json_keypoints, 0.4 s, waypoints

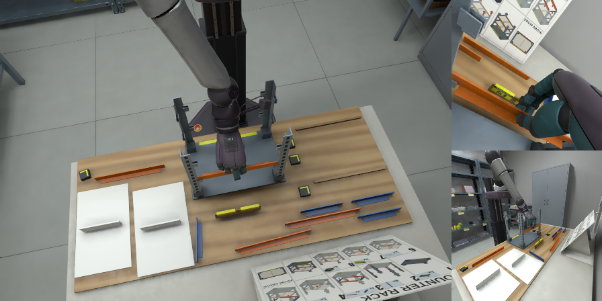R 547 -73 151, 4 -1 -100, 100 -6 4, 0, tips 15 39 125, 24 53 126, 7 54 125, -10 43 56, -22 42 51. Base. Camera 931 -137 992, -47 4 -88, 19 98 -5
{"arm": {"points": [542.9, -72.0, 271.1, 537.4, -72.5, 150.8, 557.4, -73.6, 151.5], "thumb": [15.4, 39.5, 124.6], "index": [24.3, 52.8, 125.7], "middle": [6.6, 53.9, 125.2], "ring": [-10.3, 43.1, 55.5], "little": [-21.8, 41.7, 50.7]}, "base": [0.0, 0.0, 0.000]}

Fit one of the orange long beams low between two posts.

{"arm": {"points": [542.9, -72.3, 264.4, 537.5, -72.8, 144.1, 557.4, -73.9, 144.8], "thumb": [16.4, 44.5, 123.5], "index": [23.3, 49.7, 124.7], "middle": [6.6, 51.9, 124.2], "ring": [-10.1, 42.6, 55.6], "little": [-21.4, 41.7, 50.6]}, "base": [0.0, 0.1, 0.000]}
